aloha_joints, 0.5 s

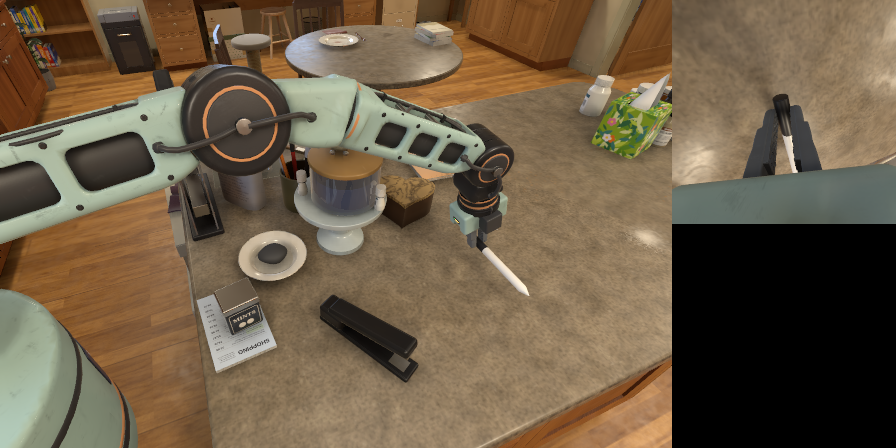R joints 36 78 -17 38 20 49 86, 644 -547 948, 20 -19 -96, 68 -68 28, 13. Torso joints 284. Camera 55 -499 1478, 68 30 -67, 40 -92 -1
[0.633, 1.367, -0.292, 0.672, 0.343, 0.852, 1.507, 0.17, 0.284]

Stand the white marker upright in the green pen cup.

[0.623, 1.313, -0.293, 0.738, 0.342, 0.845, 1.497, 0.12, 0.284]
